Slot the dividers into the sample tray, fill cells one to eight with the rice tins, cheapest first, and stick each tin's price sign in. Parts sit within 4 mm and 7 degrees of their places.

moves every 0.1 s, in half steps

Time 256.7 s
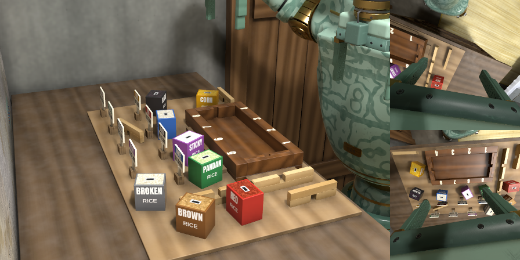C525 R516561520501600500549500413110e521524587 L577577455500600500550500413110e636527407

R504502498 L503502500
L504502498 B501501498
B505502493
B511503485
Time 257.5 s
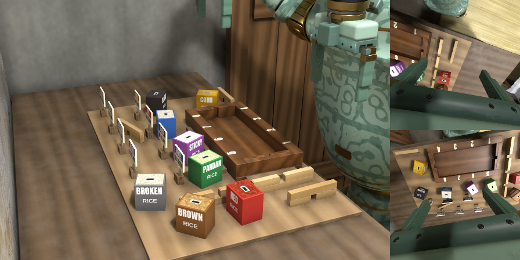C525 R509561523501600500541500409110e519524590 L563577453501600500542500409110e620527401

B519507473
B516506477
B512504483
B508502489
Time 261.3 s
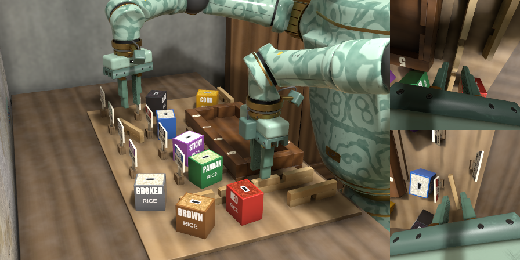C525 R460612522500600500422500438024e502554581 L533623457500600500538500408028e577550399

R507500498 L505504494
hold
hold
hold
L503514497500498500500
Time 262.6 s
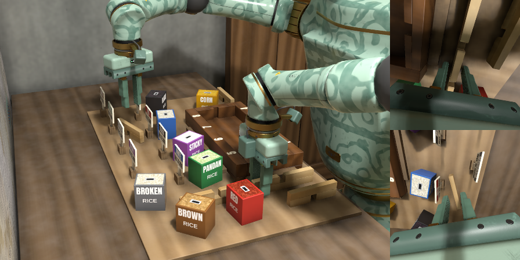C525 R460612522500600500422500438024e502554581 L533633457500600500539500408028e575556399

L503502500500500500472
hold
hold
hold
L503490497
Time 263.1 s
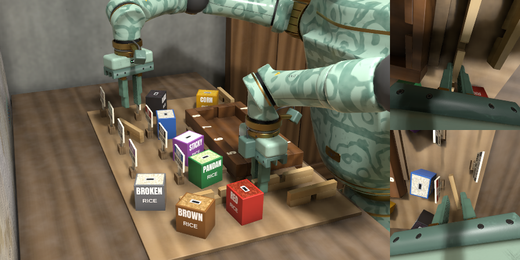C525 R460612522500600500422500438024e502554581 L533633457501600500539500408011e575556399

L503470497
L503444497
L504422498
L505408504500504500500
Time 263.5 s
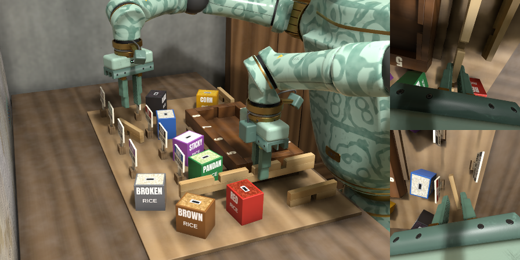C525 R460612522500600500422500438024e502554581 L533622457500600500539500408011e578549399

L504404514500514497500
L502426525501524496500
L499462536501534496500
L498490540502538494500
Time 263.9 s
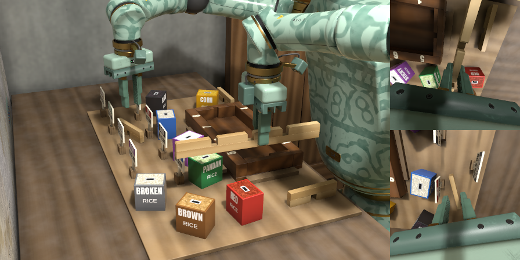C525 R460612522500600500422500438024e502554581 L532607462502600501524500403011e577541403

L499502541504540495500
L501504543504538495500
L502504541504538498500
L499504541505538497500
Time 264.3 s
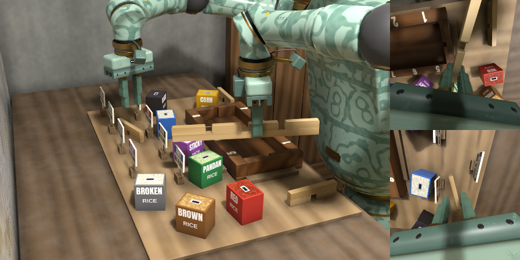C525 R460612522500600500422500438024e502554581 L532607471506600502496502400011e570543408

L499504541505538497500e450524544
L499504541505538497500e451524545
L502504541505538497500
L502502541505538497500
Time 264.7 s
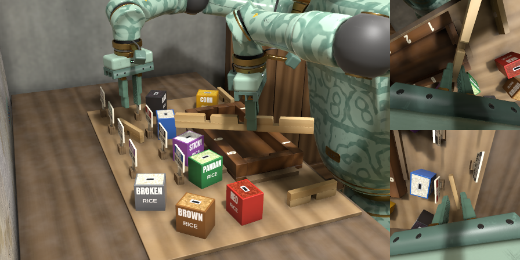C525 R460612522500600500422500438024e502554581 L530607480510599503468506405011e563547413

L502504541505538497500
L499504541507538498500
L499504541508538496500
L499502541508538496500
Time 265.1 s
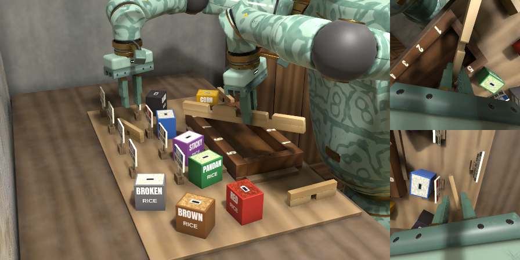C525 R460612522500600500422500438024e502554581 L530608489514599504444511418011e558550420

L501504540507538498500
L501504540508538499500
L501504540510538498500
L501502543510538498500
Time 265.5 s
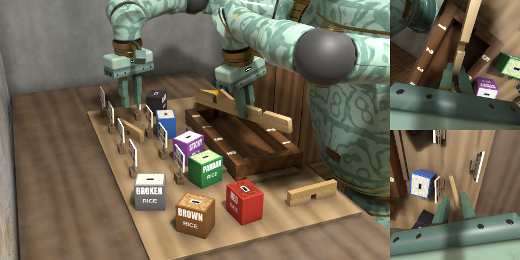C525 R460612522500600500422500438024e502554581 L529608498517598506423517438011e553555427

L501504543508538499500
L502516538508534499500
L501538533508528499500
L500550521506520500500
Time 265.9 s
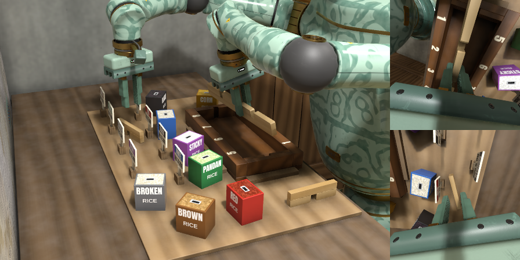C525 R460612522500600500422500438024e502554581 L528612506520598507411521460011e549561434

L502554510503512500500
L503540503
L503520500
L504506498502500501500
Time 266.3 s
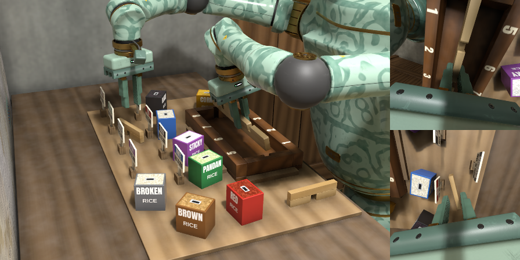C525 R460612522500600500422500438024e502554581 L528620508521597507409522465011e547567435

hold
hold
L504506495e493512520
L505512494
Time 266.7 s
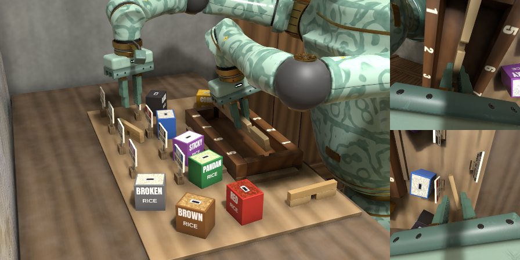C525 R460612522500600500422500438024e502554581 L528620508521598508409522466011e548568435

L505514494
L503512497499500502500
L500508497499500504500
L498504496499500507500
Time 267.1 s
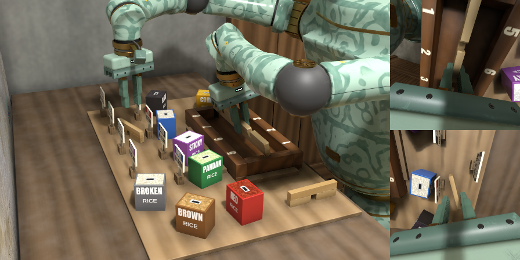C525 R460612522500600500422500438024e502554581 L528623507520598507408521466011e548570435

L500506497496500515500
L501510498491500524500
L504518498491500526500
L504524498493500523500
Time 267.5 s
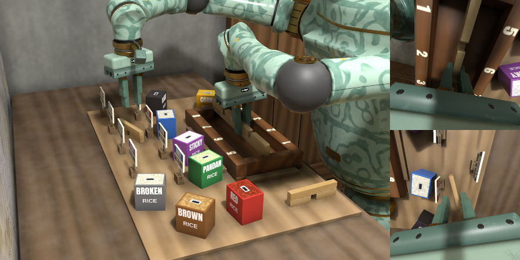C525 R460612523500600500422500438024e502554581 L528624507506600502407506465011e548569435

L504526498496500515500
L504526498
L504522498
L504516498
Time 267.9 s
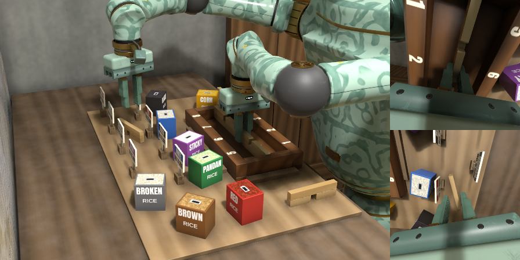C525 R460612522500600500422500438024e502554581 L528629507500600500406500465011e548571435

L504508498
hold
hold
R505518504 L503502500500500500514
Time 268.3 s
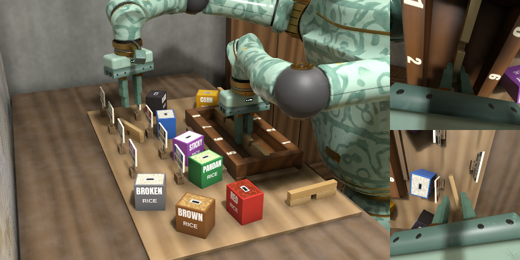C525 R460612522500600500422500438024e502554581 L528630507500600499406500465011e548572435

R506536505 L503498497
R506552505 L503482497
R504560501 L504462495
R503564500 L506450490500506500500e498472512
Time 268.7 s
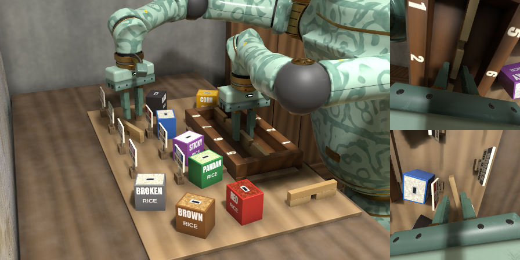C525 R461621524500600500422501438024e501559583 L528626507500600499406500465025e548568435

R503564500 L510450479500514500503
R504554498500500500500 L515466463500524500500
R504540498500500500476 L520486451500534500500
R503520497 L522498446500538500500
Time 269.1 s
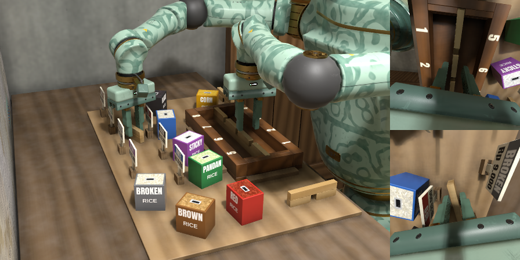C525 R461633524501600500422501438011e501565582 L531619500500600500402500481028e551565428

L524502444500540500500
L522502443500540500500
L522502443498538499500
L521504444497538500500e515522473
